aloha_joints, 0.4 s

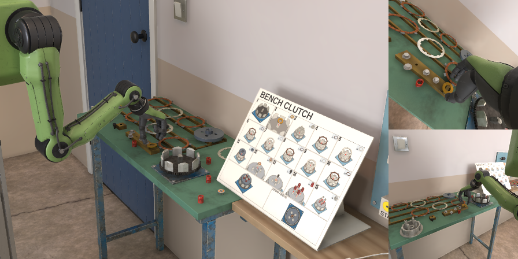R joints -2 -3 121 -82 -5, 455 -134 53, 0 1 -100, 100 7 0, 45, tips 15 17 124, 24 77 125, 6 77 125, -10 41 66. Torso joints 714. Base. Camera -517 -1612 844, 57 72 -40, 79 -61 1
[-0.028, -0.058, 2.104, -1.437, -0.089, 0.47, 0.015, 0.017, 0.124, 0.024, 0.077, 0.125, 0.006, 0.077, 0.125, -0.010, 0.041, 0.066, 0.714, 0.000, 0.000, 0.000]

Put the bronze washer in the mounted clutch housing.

[-0.050, -0.054, 2.054, -1.365, -0.087, 0.47, 0.015, 0.016, 0.124, 0.024, 0.077, 0.126, 0.006, 0.077, 0.125, -0.010, 0.041, 0.065, 0.714, 0.000, 0.000, 0.000]
